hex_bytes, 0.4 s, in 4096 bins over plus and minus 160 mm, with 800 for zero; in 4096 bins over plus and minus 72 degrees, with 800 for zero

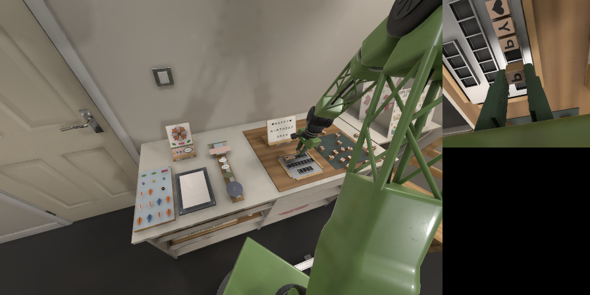R 445 631 557, 0 100 0, -29 0 96, 23. Base. Camera 687, 0 73 69, 100 0 0

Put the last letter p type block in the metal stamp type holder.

8837EC843800800800FFF800800800
